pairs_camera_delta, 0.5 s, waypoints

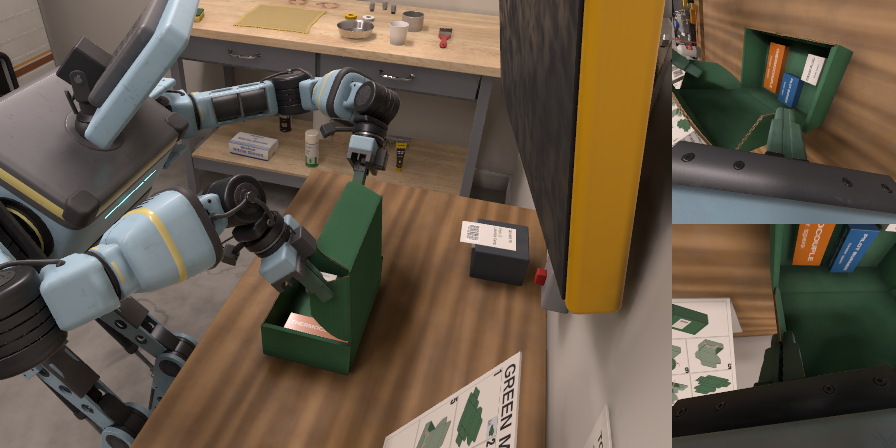R -18 105 882, 60 65 46, 0 -58 81, 2. L 35 -41 1100, -22 97 -11, 19 15 97, 0. Base. Camera 803, 3 -80 -60

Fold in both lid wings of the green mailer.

R: position x=+1 y=-7 z=+12 rotation rx=+0.3 ry=+16.6 rz=+11.0 grip=-1 | L: position x=-8 y=+13 z=-16 rotation rx=-0.1 ry=+0.0 rz=+0.0 | base forward=+0 left=+0 turn_left=+0.0
